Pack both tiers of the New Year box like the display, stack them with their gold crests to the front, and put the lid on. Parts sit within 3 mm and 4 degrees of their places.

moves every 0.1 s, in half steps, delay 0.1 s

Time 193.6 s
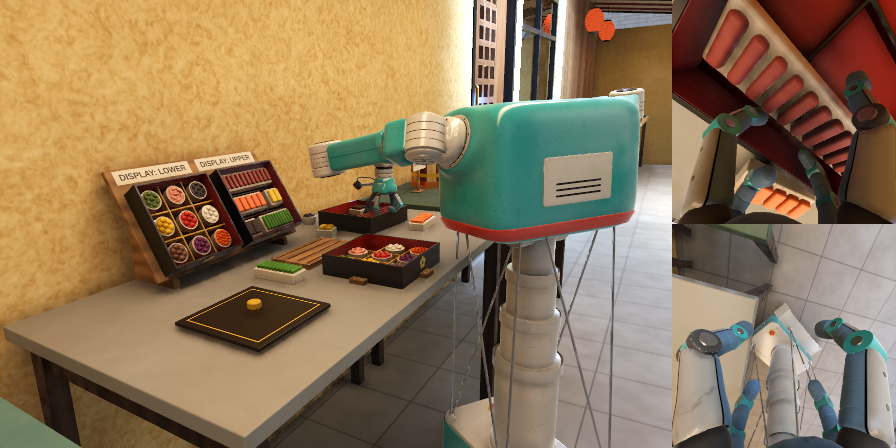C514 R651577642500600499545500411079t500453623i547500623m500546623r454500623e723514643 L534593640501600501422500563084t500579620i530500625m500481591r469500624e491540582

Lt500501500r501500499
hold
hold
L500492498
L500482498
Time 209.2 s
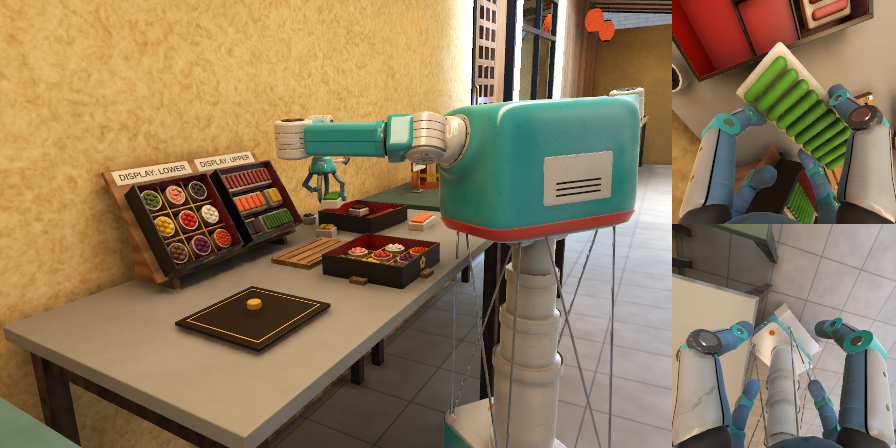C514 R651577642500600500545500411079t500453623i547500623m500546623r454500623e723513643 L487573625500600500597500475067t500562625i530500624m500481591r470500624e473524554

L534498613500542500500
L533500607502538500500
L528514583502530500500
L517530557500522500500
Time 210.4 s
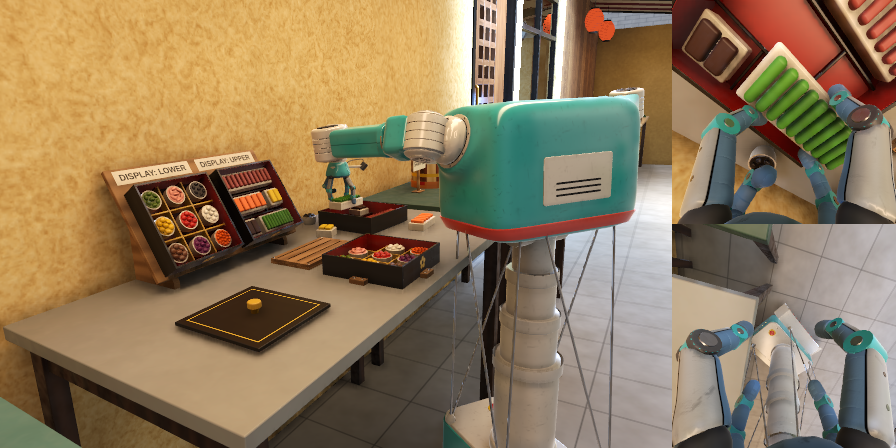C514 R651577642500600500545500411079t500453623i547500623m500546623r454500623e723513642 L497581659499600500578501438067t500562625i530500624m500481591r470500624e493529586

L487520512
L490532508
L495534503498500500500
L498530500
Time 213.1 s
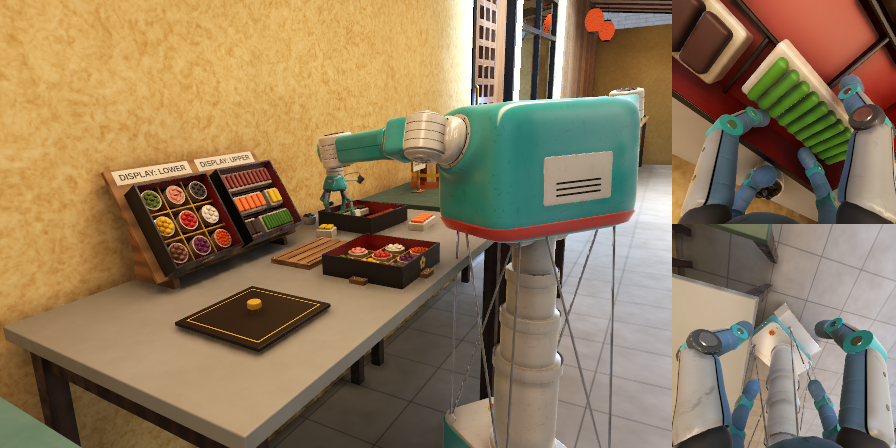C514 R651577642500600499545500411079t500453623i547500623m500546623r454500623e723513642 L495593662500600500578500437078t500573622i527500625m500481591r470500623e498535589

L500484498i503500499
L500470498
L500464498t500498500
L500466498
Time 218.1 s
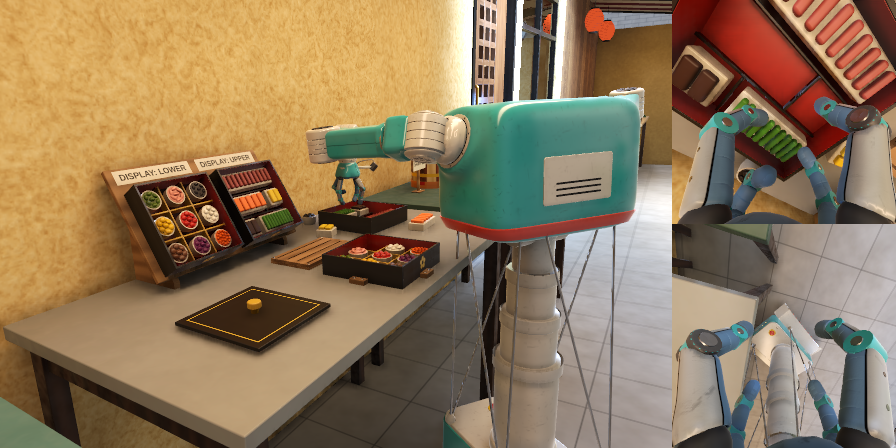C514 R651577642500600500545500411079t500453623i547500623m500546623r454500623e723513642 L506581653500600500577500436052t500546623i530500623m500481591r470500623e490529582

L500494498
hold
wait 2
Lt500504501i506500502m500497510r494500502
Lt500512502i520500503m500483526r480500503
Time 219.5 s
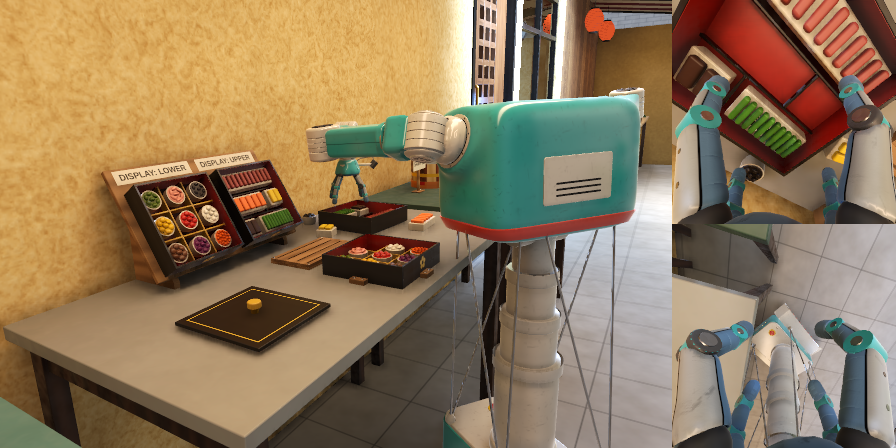C514 R651577642500600499545500411079t500453623i547500623m500546623r454500623e723513642 L506579653500600500577500436126t500572623i572500623m500427623r428500623e490529582

L497486495502502500500t500487500i487500500m500512500r512500500
L492478490502504500500m500512500r512500500
L485480483500506500500t500490500i489500500m500511500r511500500
L479488475500510500500t500494500i495500500m500504500r504500500
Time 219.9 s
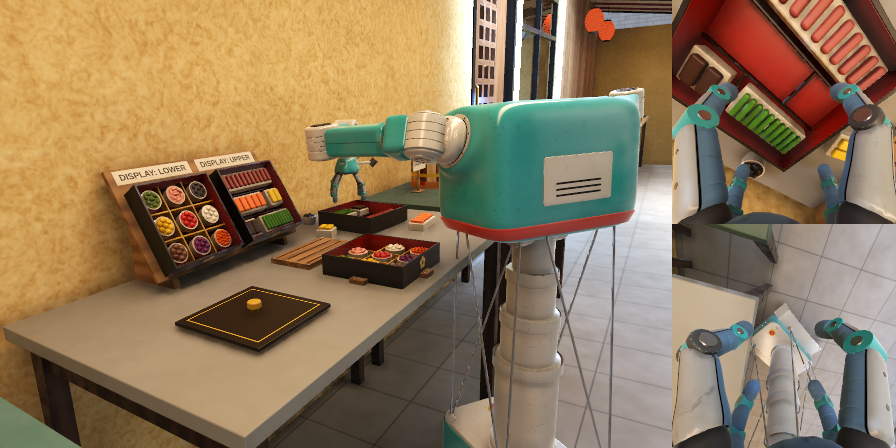C514 R651577642500600499545500411079t500453623i547500623m500546623r454500623e723513642 L505577652499600500576501435111t500562623i561500623m500437623r438500624e488528581

L465496460500516500500t500495500i495500500m500504500r504500500
L452498447500522500500t500496500m500504500r504500500
L440496437500526500500t500502500m500504500
L438496434500528500500t500500499m500503500
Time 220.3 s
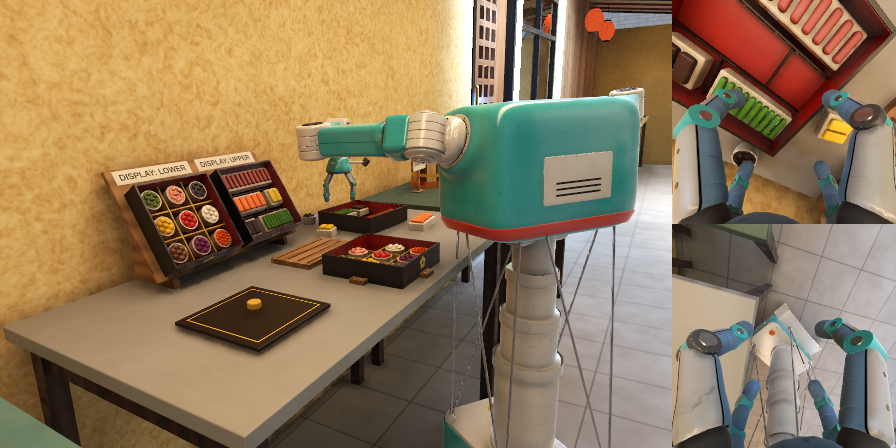C514 R651577642500600499545500411079t500453623i547500623m500546623r454500623e723513642 L497576644499600500568501427098t500555623i555500623m500443623r444500624e482527573

L452498447500522500500t500499500i494500500m500505500r504500500
L465500462498516500500t500489500i482500499m500517499r517500499
L468506467498516500500t500497500i494500500m500505500r505500500
L468518467500516500500t500501500i505500500m500496500r497500500
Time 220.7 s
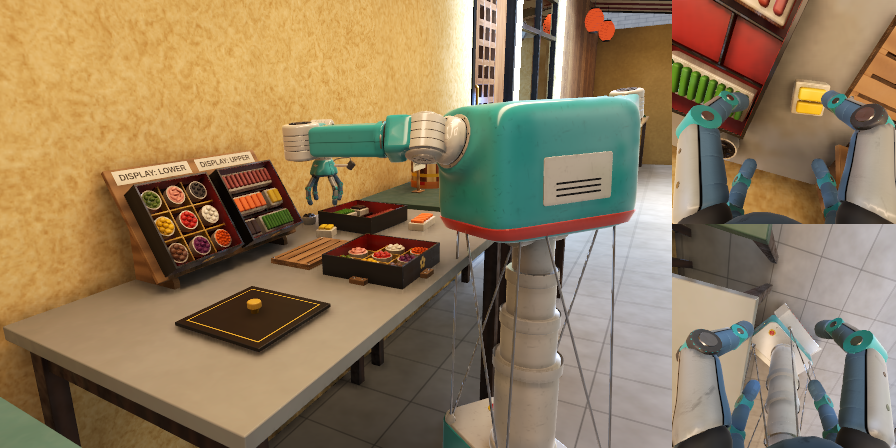C514 R651577642500600499545500411079t500453623i547500623m500546623r454500623e723513643 L486577633500600500554500416089t500552623i549500623m500450623r450500623e476525561

L473544470500512500500r491500500
L480560478500508500500
L490552488500506500500
L497532495
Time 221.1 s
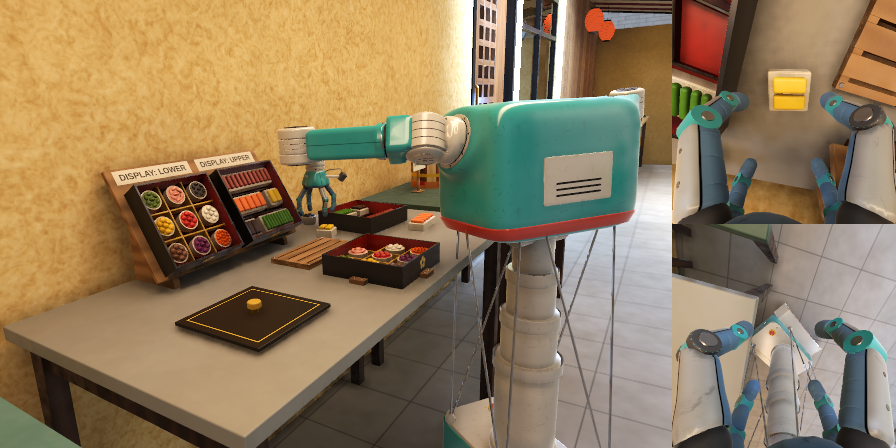C514 R651577642500600500545500411079t500453623i547500623m500546623r454500623e723513643 L480586627500600500546500411092t500553623i552500623m500447623r448500623e473528554

L500514498
hold
hold
L502498498
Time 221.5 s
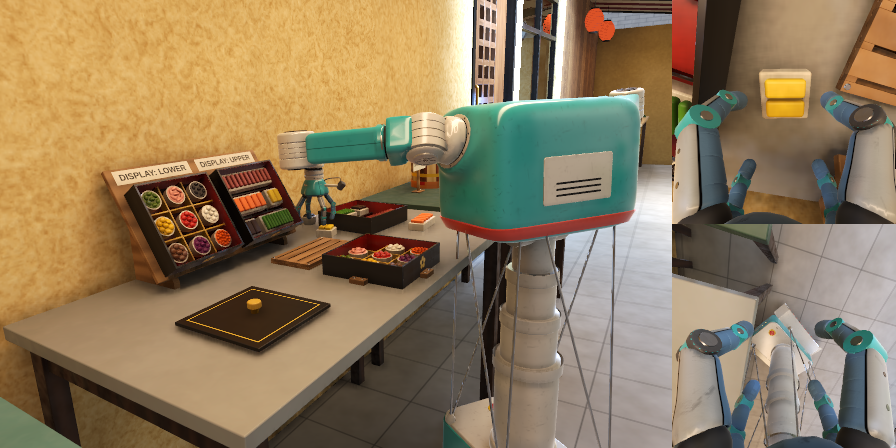C514 R651577642500600500545500411079t500453623i547500623m500546623r454500623e723513642 L479590626500600500545500411093t500553623i553500623m500447623r447500623e473530554

L500504498
L500512498
L501522496
L501528496
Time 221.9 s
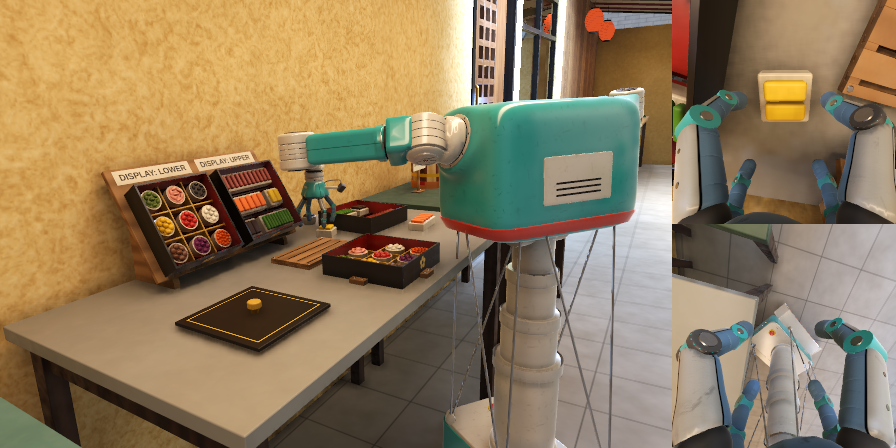C514 R651577642500600500545500411079t500453623i547500623m500546623r454500623e723513642 L479593626500600500545500411093t500553623i553500623m500447623r447500623e473531554

L500524498
L500516500
hold
hold
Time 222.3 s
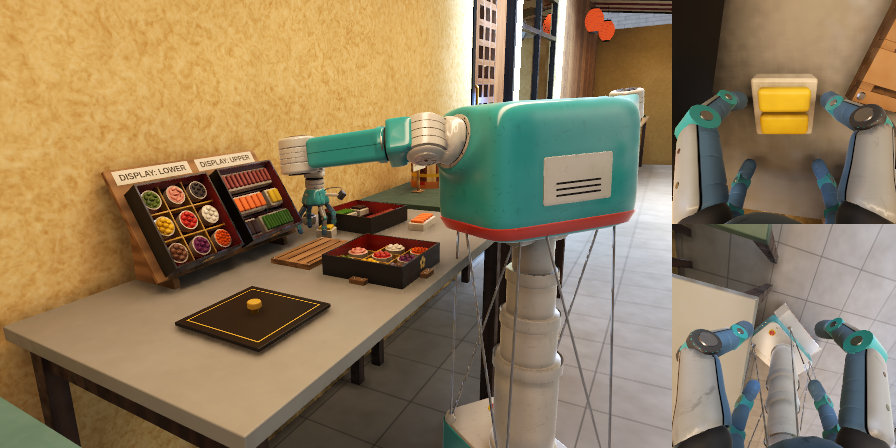C514 R651577642500600499545500411079t500453623i547500623m500546623r454500623e723513642 L479598626500600500545500411093t500553623i553500623m500447623r447500623e474534554

hold
Lt500490500i492500500m500508500r508500500
Lt500488500i488500500m500512500r512500500
hold
Lt500494499i488500499m500511499r511500499
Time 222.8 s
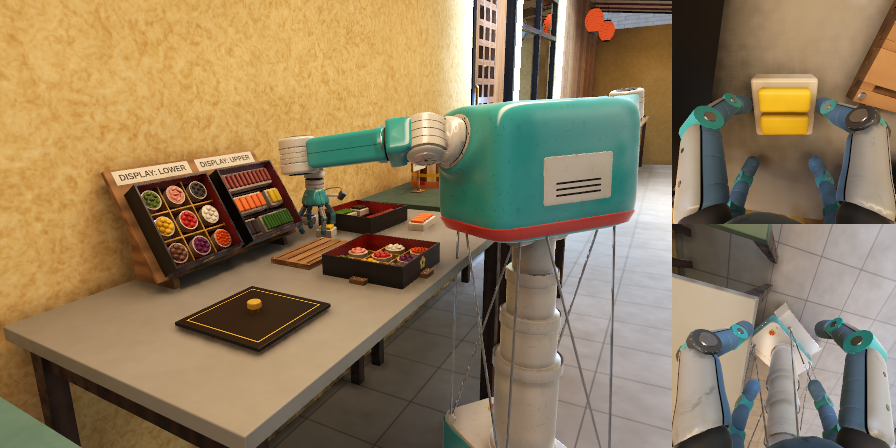C514 R651577642500600500545500411079t500453623i547500623m500546623r454500623e723513642 L479598626500600500545500411077t500544623i546500623m500454623r454500623e474534554

Lt500482496i472500493m500527493r527500493
Lt500470490i456500482m500541483r541500483
L500492498t500474492i463500487m500530488r530500488
L500484498t500482496i475500493m500504500r504500500
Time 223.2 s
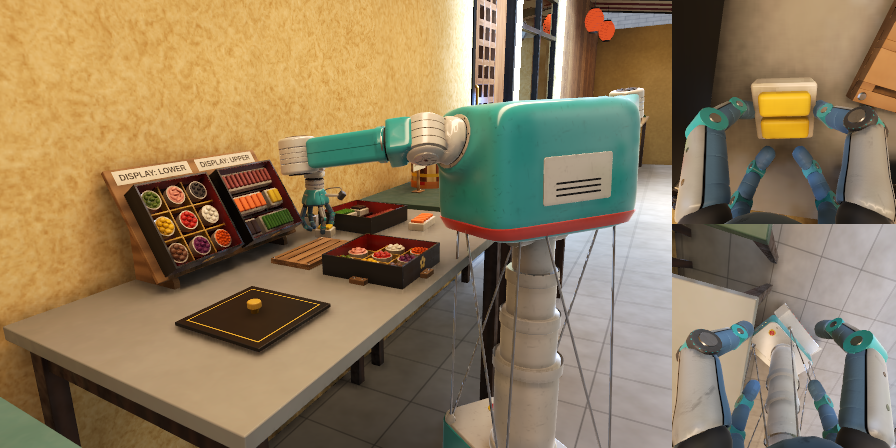C514 R651577642500600499545500411079t500453623i547500623m500546623r454500623e723513642 L479598626500600500545500411043t500542623i540500623m500485615r485500615e474534554

L500466498t500490499i485500498m500480510r480500510
L500448498t500494499i491501499m500473510r473500510
L502424498500498500500t500497500i495501500m500477506r477500506
L504398499500496500500t500499500i498501500m500484503r484500503
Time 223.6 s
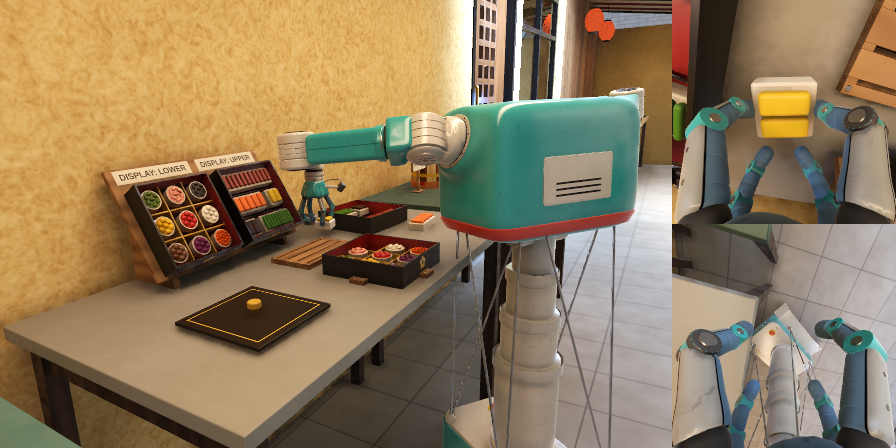C514 R651577642500600499545500411079t500453623i547500623m500546623r454500623e723513642 L479589626500600500545500411058t500543623i542500623m500472622r472500621e473531554

L507382497500492500500t500500501i501501500m500489501r489500501
L511376496500488500500t500501500i502501500m500492501r492500501
L519382496500482500500t500498500i499501500m500497500r497500500
L526398493500472500500t500494499i492502499m500505499r505500499
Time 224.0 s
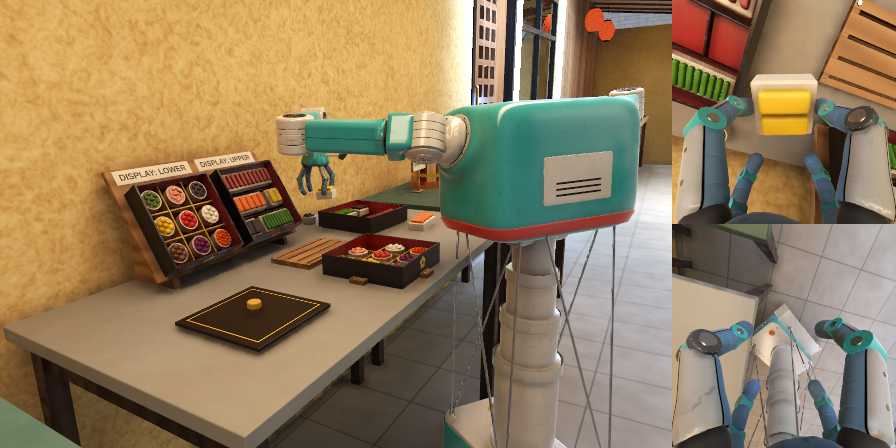C514 R651577642500600500545500411079t500453623i547500623m500546623r454500623e723513642 L481564625499600500552501414074t500545623i545500623m500458623r458500623e473521553

L531426490500468500500t500487498i481502497m500516497r516500497
L531460490498468500500t500480496i472502493m500525493r525500493
L532484492498464500500t500486497i479502495m500515496r515500496
L540494496500454500500t500491499i488502498m500499501r499500501
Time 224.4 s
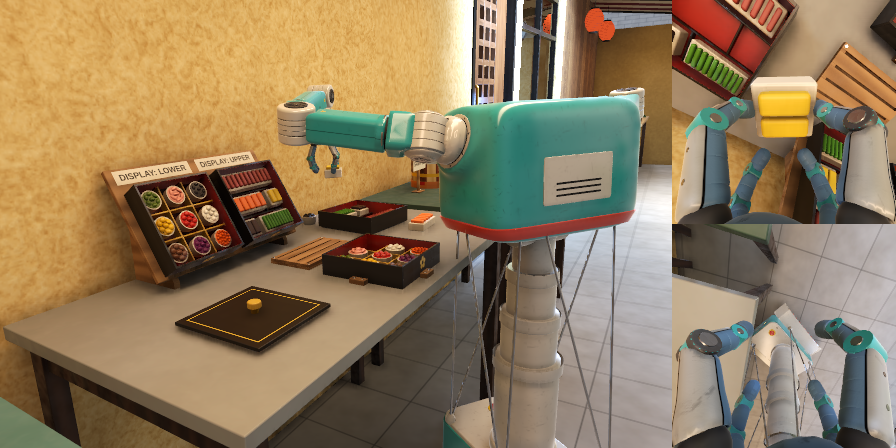C514 R651577642500600500545500411079t500453623i547500623m500546623r454500623e723513643 L488551624499600500571500430054t500542623i541500623m500475620r475500620e474514554

L542496503500446500500t500496499i493502499m500487504r487500504
L540498512500438498500t500498500i497502500m500484504r484500504
L533498519500442498500t499500500i499503500m500486502r486500502
L522498521500454500500t500501500i502502500m500489501r489500501
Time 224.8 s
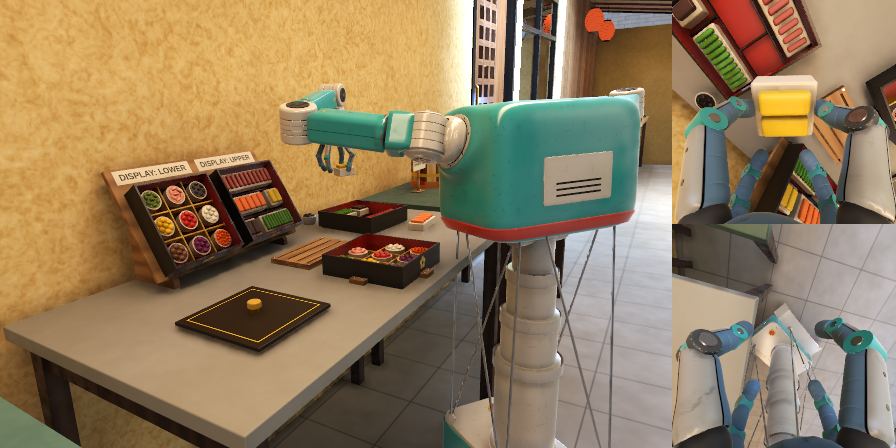C514 R651577642500600499545500411079t500453623i547500623m500546623r454500623e723513643 L496551625500600500594500465065t500544623i543500623m500465623r465500623e475514557

L516506524500460500500t500501500i503502500m500492500r492500500
L515520528500460500500t500497500i498503500m500499500r499500500
L513546527500462500500t500491499i488503498m500509499r509500499
L510580522502468500500t500479496i471500493m500526494r526500494
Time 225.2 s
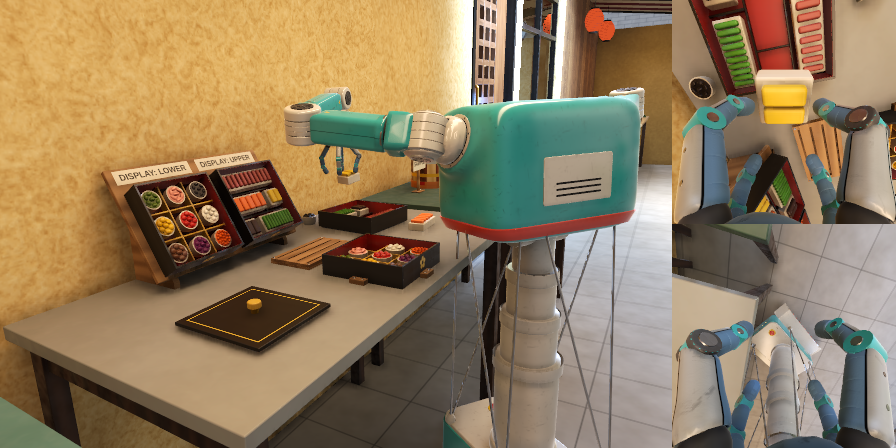C514 R651577642500600500545500411079t500453623i547500623m500546623r454500623e723513642 L500555631500600499600500496073t500544623i544500623m500458623r458500623e477515563

L507598514502478502500t500476493i467500489m500532489r532500489
L505592505500488500500t500505501i507500501m500493501r493500501
L504554501
hold
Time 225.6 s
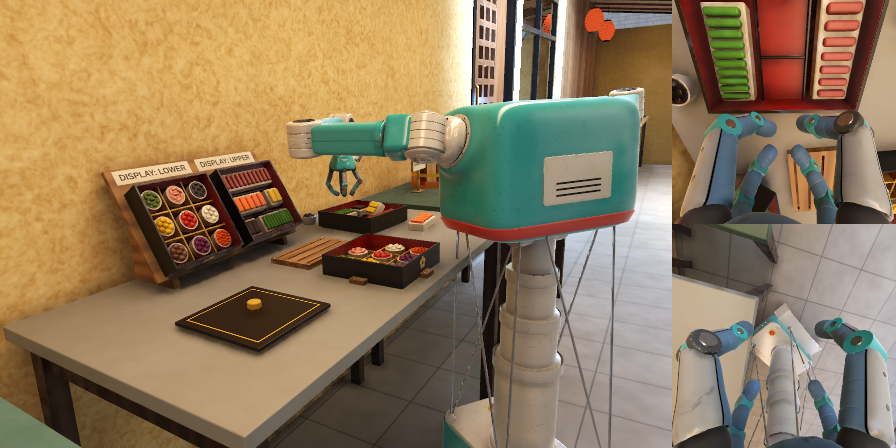C514 R651577642500600499545500411079t500453623i547500623m500546623r454500623e723513642 L501575634500600499599500511041t500530621i524500620m500476620r476500620e478524566

Li511500502
L500496498
L500494498500498500500t500505500i506500500m500494500r494500500
L499486494500494500500t500510500i510500500m500489500r489500500
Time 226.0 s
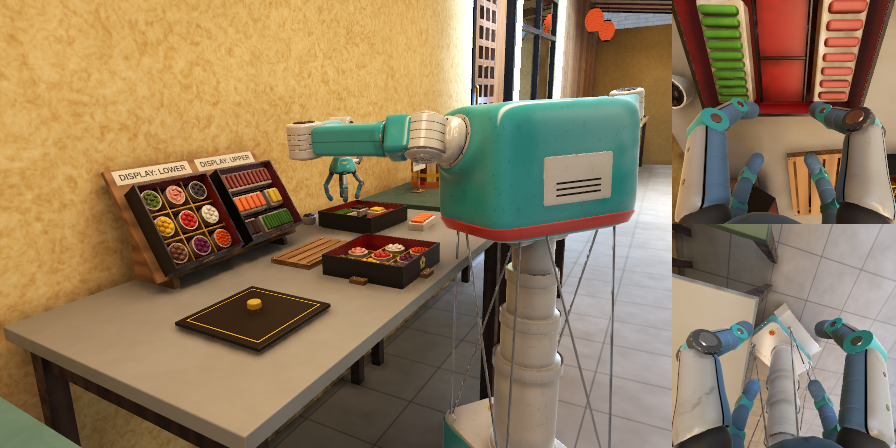C514 R651577642500600500545500411079t500453623i547500623m500546623r454500623e723513642 L501575634500600500599500511068t500541623i541500623m500460623r460500623e478525566

L498478489500488500500
L496480481500478500500
L495486473500468500500
L495492466500462500500m500499500r499500500
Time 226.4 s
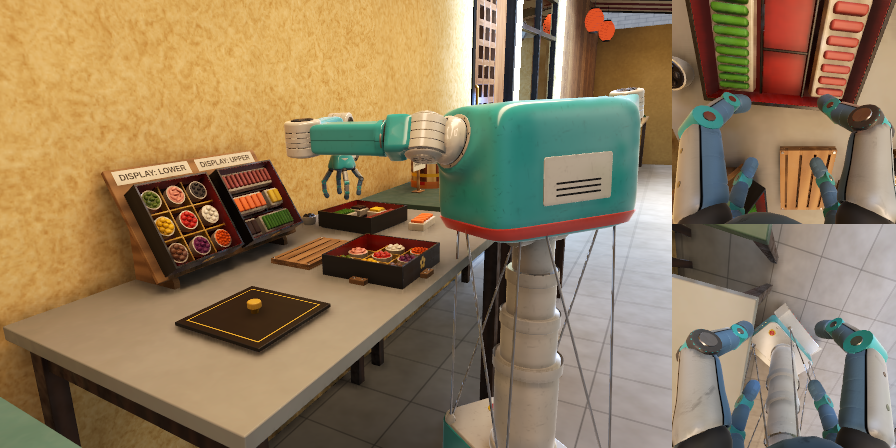C514 R651577642500600499545500411079t500453623i547500623m500546623r454500623e723513642 L501572631500600500597500524087t500550623i550500623m500450623r450500623e477524564

L494496462500454500500
L491498455500446500500
L490498451500440500500
L489496453500442500500
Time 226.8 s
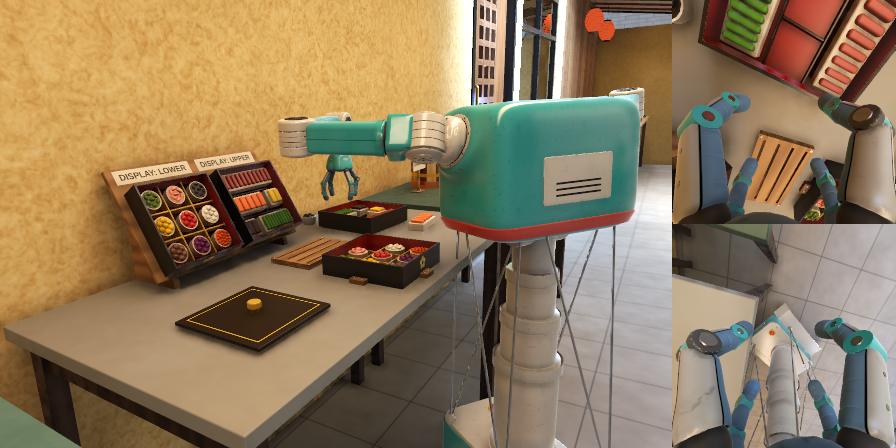C514 R651577642500600499545500411079t500453623i547500623m500546623r454500623e723513642 L499572622500600500582500558088t500550623i550500623m500449623r449500623e474522556

L490496457500448500500
L493498466500458500500
L492498468498462500500
L492496462500454500500
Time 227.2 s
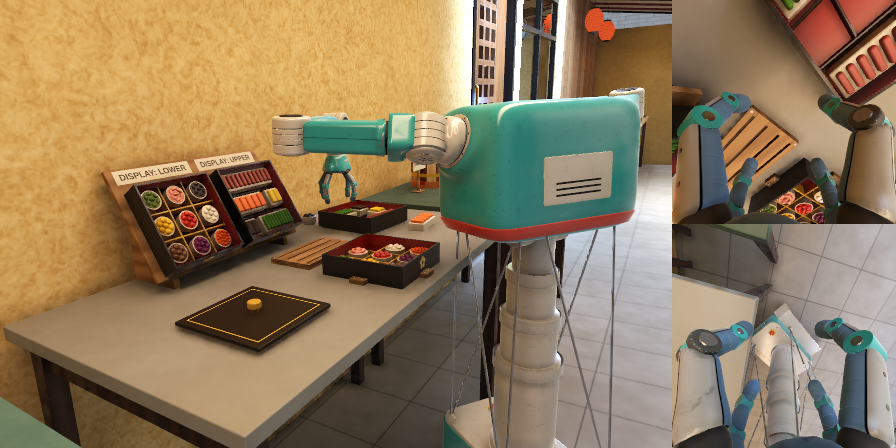C514 R651577642500600499545500411079t500453623i547500623m500546623r454500623e723513643 L497572614500600500555500583088t500550623i550500623m500449623r449500623e471520547

L489498453500444500500
L489498453500444500500
L490498459500450500500
L492498468498460500500
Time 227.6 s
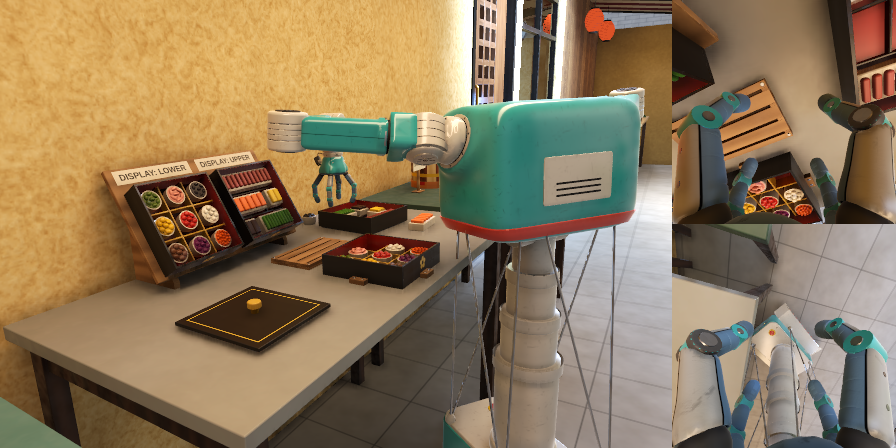C514 R651577642500600500545500411079t500453623i547500623m500546623r454500623e723513642 L494572604500600500518499598088t500550623i550500623m500449623r449500623e470517537

L494506470498466500500
L494530470500464500500
L494552470500464502500
L495568476500476500500
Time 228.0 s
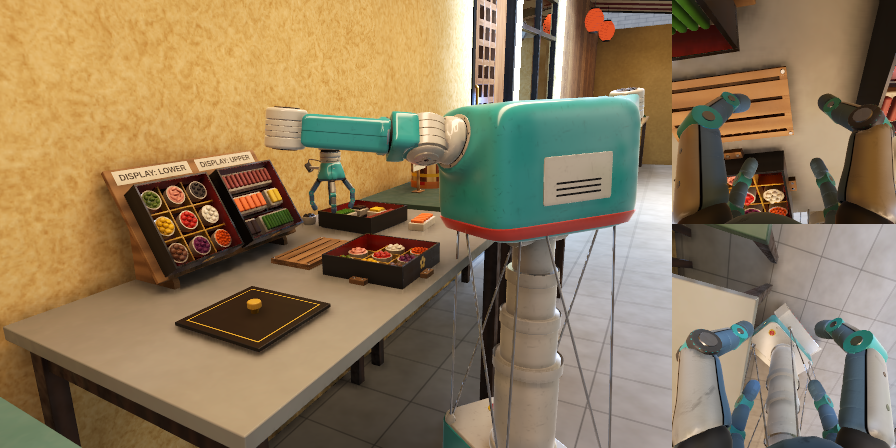C514 R651577642500600500545500411079t500453623i547500623m500546623r454500623e723513642 L493577598500600500489500599088t500551623i550500623m500449623r449500623e470516530

L497568487500486500500
L499550494
L500528498
L502512500
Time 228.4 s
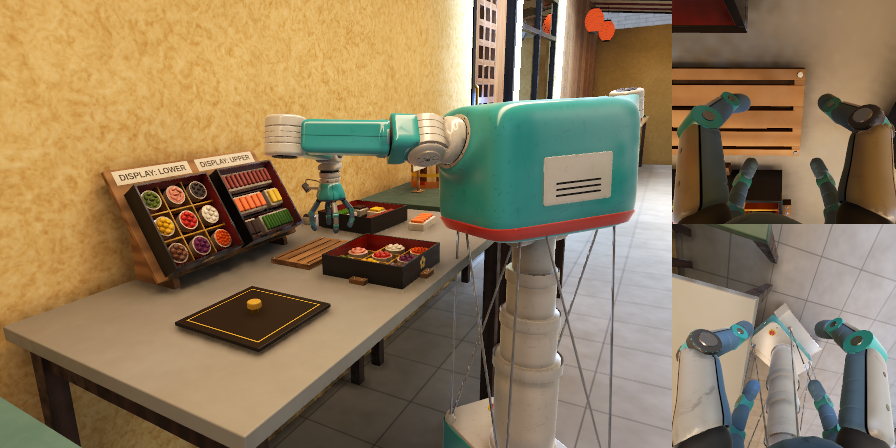C514 R651577642500600499545500411079t500453623i547500623m500546623r454500623e723513643 L492590595500600499480501598088t500550623i550500623m500449623r449500623e469520528

hold
hold
L500484500t500498500i498500500m500502500r502500500
L502470502500504500500t500495500i495500500m500505500r505500500e502482502
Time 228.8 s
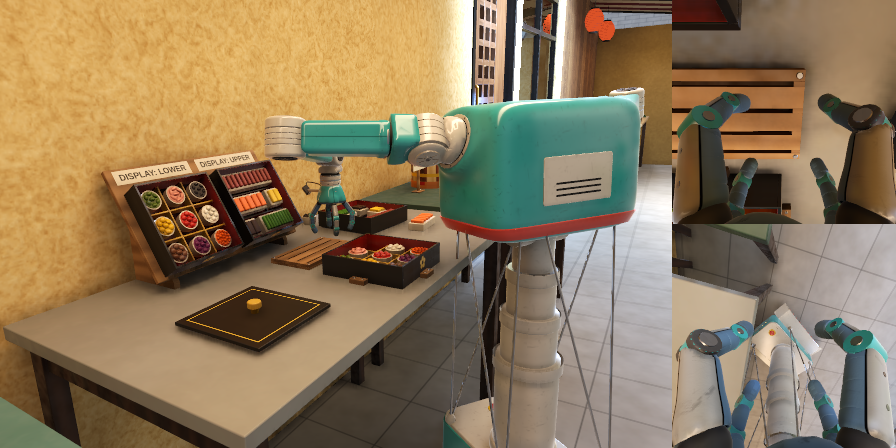C514 R651577642500600500545500411079t500453623i547500623m500546623r454500623e723513642 L492590596500600499480501598088t500550623i550500623m500449623r449500623e469521529

L509456516500514500500
L516452532500522500500t500496500i495500500m500505500r505500500
L519464539500526500500t500496500m500504500r504500500
L521482539500528500500t500493499i488500499m500512499r512500499
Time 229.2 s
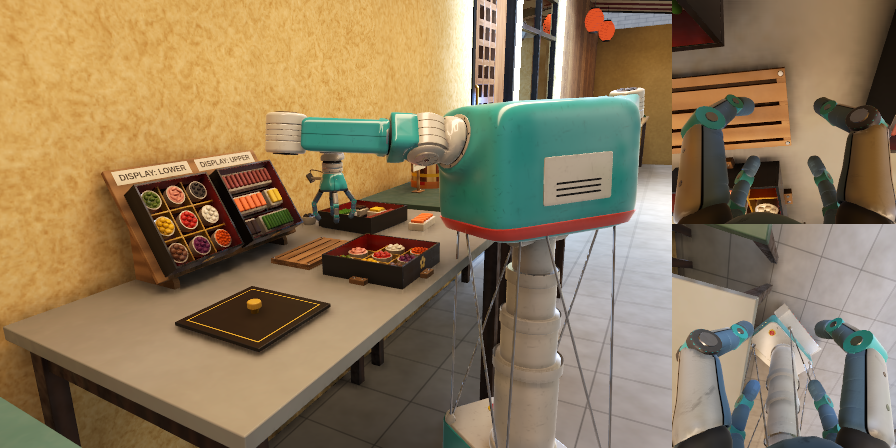C514 R651577642500600500545500411079t500453623i547500623m500546623r454500623e723513642 L494582601500600500492500600078t500545623i545500623m500454623r454500623e469519532

L521492539500530500500t500498500i498500500m500502500r502500500
L522496541500532500500
L529498559502542500500
L536500575502554500500
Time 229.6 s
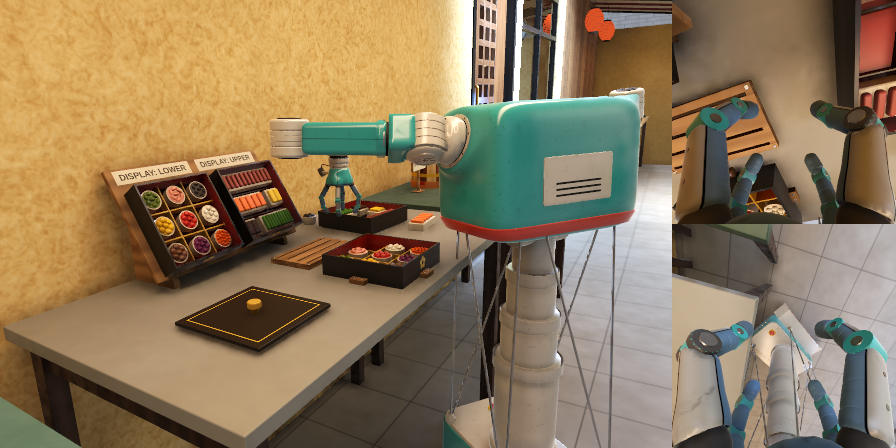C514 R651577642500600500545500411079t500453623i547500623m500546623r454500623e723513642 L499580610500600499517501599070t500542623i541500623m500458623r458500623e470522542

L537498577500556500500
L535496570500550500500i501500500
L526496552500538500500
L519498537500530500500
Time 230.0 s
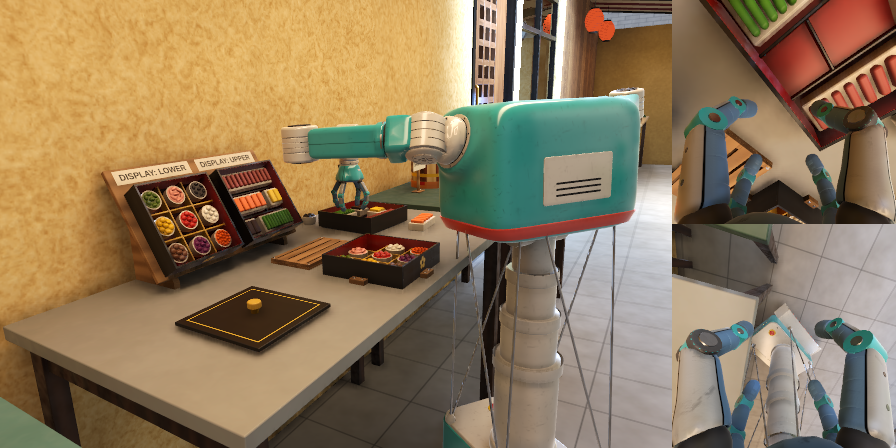C514 R651577642500600500545500411079t500453623i547500623m500546623r454500623e723513642 L507580627500600499553501585072t500543623i543500623m500457623r457500623e475527560

L520498541502532500500
L528498553502538500500
L537498569500550500500
L540498582500560500500
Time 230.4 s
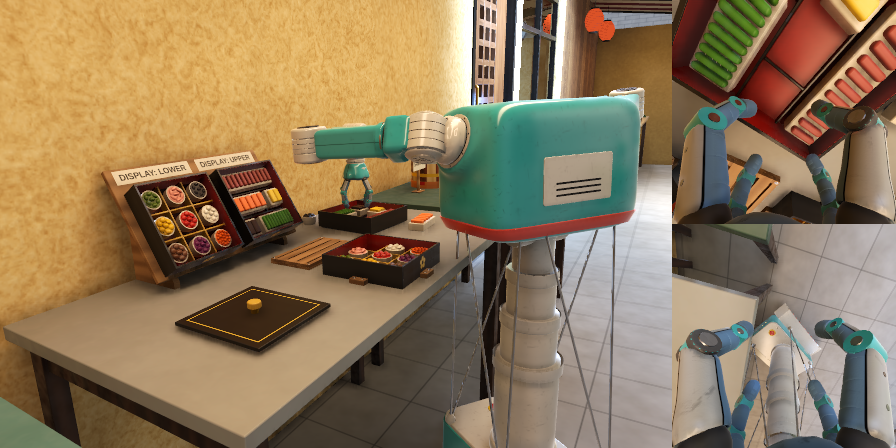C514 R651577642500600500545500411079t500453623i547500623m500546623r454500623e723513642 L513581637500600499575501567072t500543623i543500623m500457623r457500623e480528570

L541496586502562498500
L542498584502562498500
L535510568502552500500
L526522550502540500500
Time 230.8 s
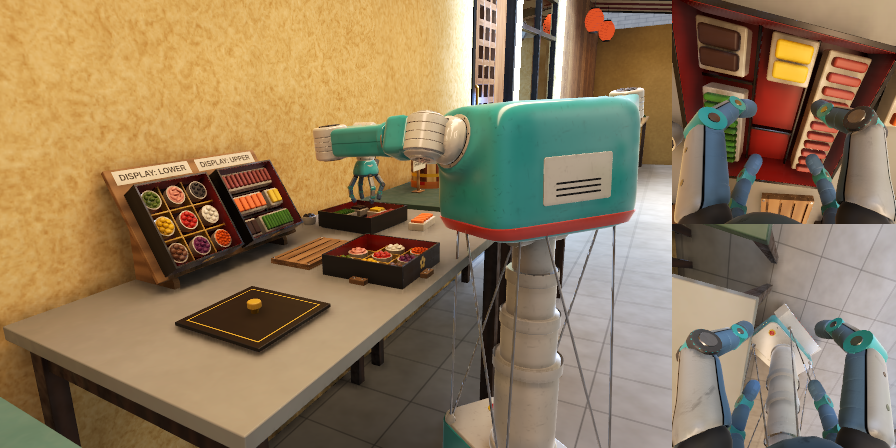C514 R651577642500600500545500411079t500453623i547500623m500546623r454500623e723513642 L522581656500600500597500526072t500543623i543500623m500457623r457500623e494529587

L515526528500524500500
L506522511
L502512502
L500502498502500500500
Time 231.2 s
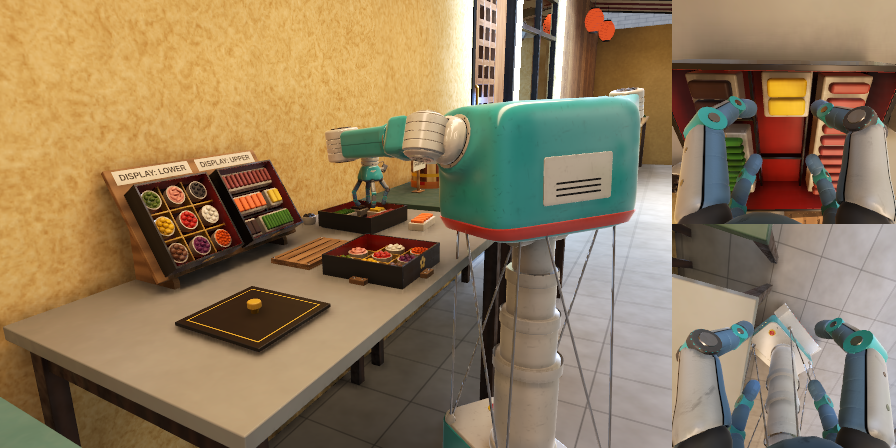C514 R651577642500600500545500411079t500453623i547500623m500546623r454500623e723513642 L525587662500600499599500512072t500543623i543500623m500457623r457500623e502531593

hold
hold
L500504500500502500500
L500514500
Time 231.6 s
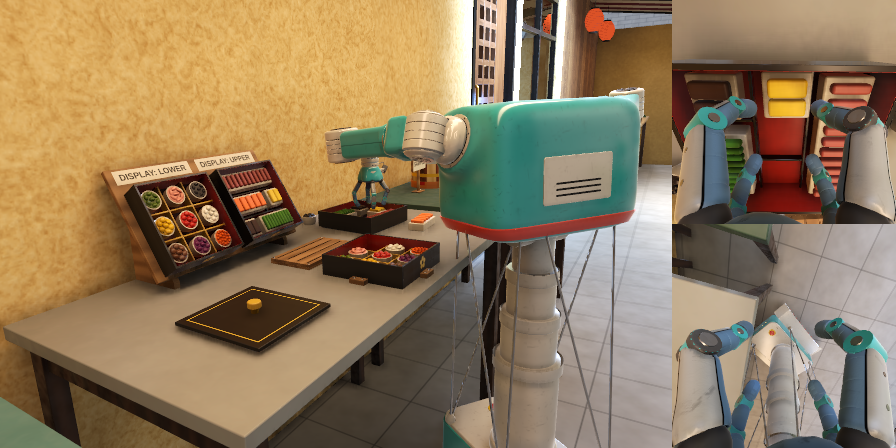C514 R651577642500600499545500411079t500453623i547500623m500546623r454500623e723513642 L524587662500600500599500511072t500543623i543500623m500457623r457500623e502532593

L500518500
L498516502500500502500
L495508503
L495502503
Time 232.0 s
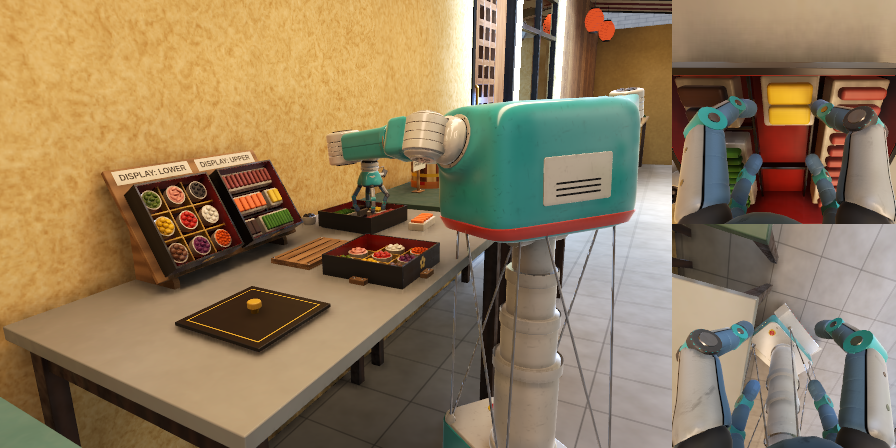C514 R651577642500600499545500411079t500453623i547500623m500546623r454500623e723513642 L524591662499600499599501511072t500543623i543500623m500457623r457500623e503533593

L495498503
L495496503
hold
hold
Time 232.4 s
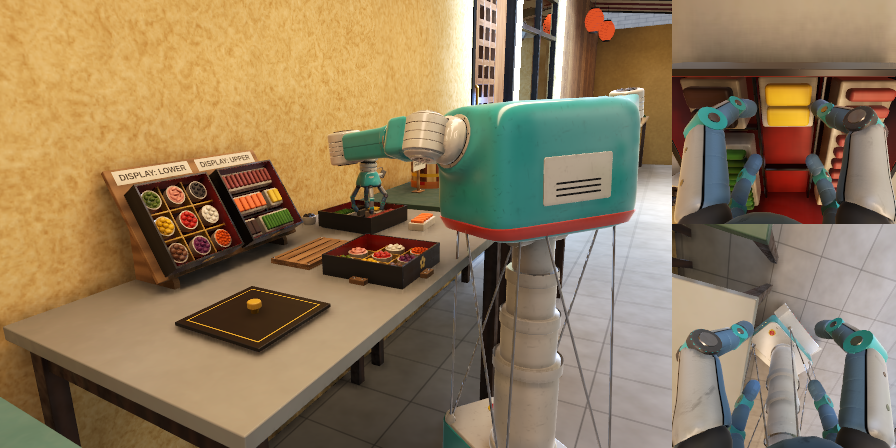C514 R651577642500600499545500411079t500453623i547500623m500546623r454500623e723513642 L523591663499600499599501511072t500543623i543500623m500457623r457500623e504534594

hold
L501498496500498500500t500505500i505500500m500495500r495500500
L504498493500496500500
L504498493
L504496493
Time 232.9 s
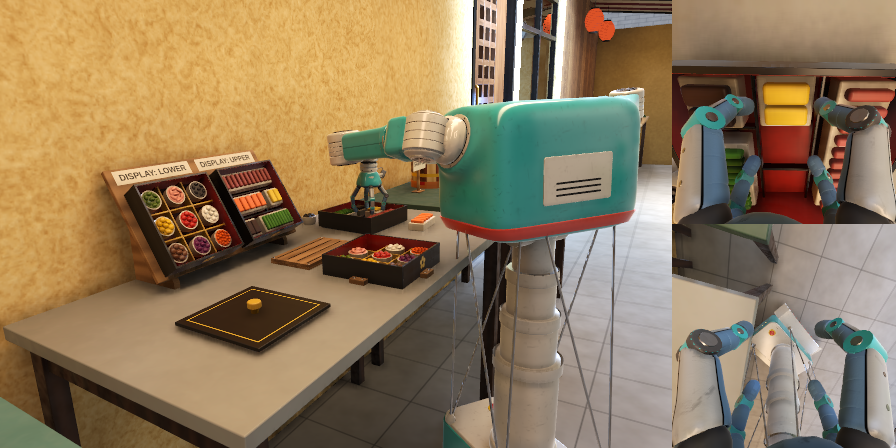C514 R651577642500600499545500411079t500453623i547500623m500546623r454500623e723513642 L523591663499600499599501512080t500547623i546500623m500454623r454500623e503534594

L503500496
L500504498
L500510498
L500510498
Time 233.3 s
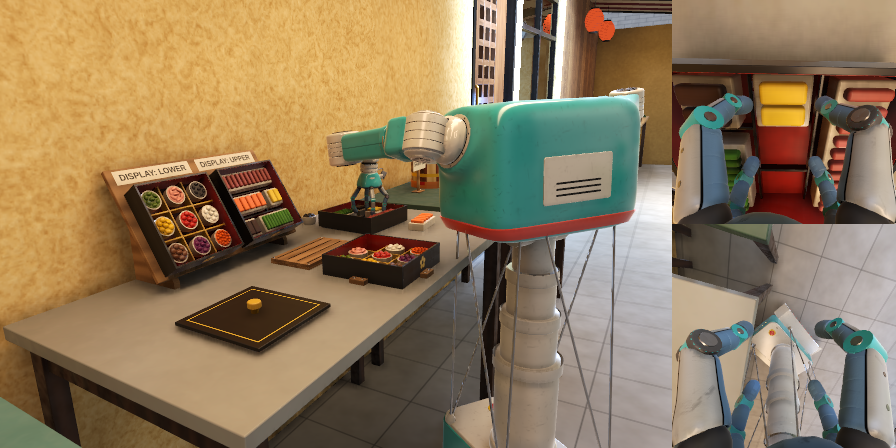C514 R651577642500600499545500411079t500453623i547500623m500546623r454500623e723513642 L523592662499600499599501512081t500548623i547500623m500453623r453500623e503534593

L502508498
L500506498
hold
hold
